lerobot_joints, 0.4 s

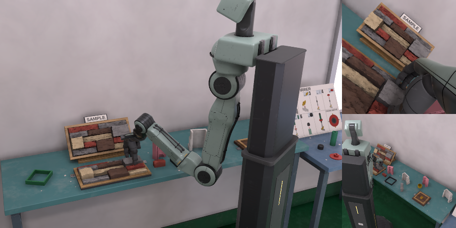R joints -11 2 122 -23 -94 33, 545 25 857, 0 0 -100, 87 -49 0, 55, tips 19 17 149, 31 92 150, 8 91 150, -14 52 68. Torso joints 619. Base. Camera -587 1273 1802, 54 -74 -39, -80 -59 2
{"j1.pos": -11.0, "j2.pos": 1.8, "j3.pos": 122.1, "j4.pos": -22.9, "j5.pos": -93.7, "j6.pos": 32.5, "grip.pos": 48, "thumb_x.pos": 19.3, "thumb_y.pos": 17.2, "thumb_z.pos": 148.5, "index_x.pos": 30.7, "index_y.pos": 91.6, "index_z.pos": 150.2, "middle_x.pos": 7.8, "middle_y.pos": 91.4, "middle_z.pos": 150.4, "ring_x.pos": -13.7, "ring_y.pos": 52.1, "ring_z.pos": 67.8, "t1.pos": 618.6, "forward.pos": 0.0, "left.pos": 0.0, "turn_left.pos": 0.0}

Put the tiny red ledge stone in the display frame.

{"j1.pos": -9.3, "j2.pos": -0.5, "j3.pos": 130.2, "j4.pos": -20.3, "j5.pos": -91.3, "j6.pos": 26.2, "grip.pos": 59, "thumb_x.pos": 19.2, "thumb_y.pos": 13.2, "thumb_z.pos": 148.6, "index_x.pos": 30.7, "index_y.pos": 99.6, "index_z.pos": 150.2, "middle_x.pos": 7.9, "middle_y.pos": 99.2, "middle_z.pos": 149.6, "ring_x.pos": -13.6, "ring_y.pos": 49.9, "ring_z.pos": 77.1, "t1.pos": 618.5, "forward.pos": 0.0, "left.pos": 0.0, "turn_left.pos": 0.0}
